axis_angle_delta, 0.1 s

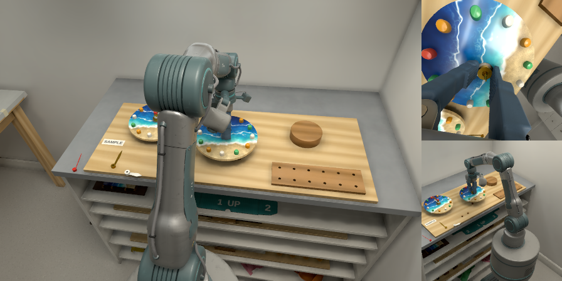R 518 -32 83, -17 -4 -98, -97 -18 18, 26. Base. Camera -201 -171 789, 68 19 -71, 21 -98 -5

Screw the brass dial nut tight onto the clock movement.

position: 0.1 0.7 0.0; rotation: 0.00 -0.02 -1.00 28.0; gripper: 2.1
base: 0.0 0.0 0.0
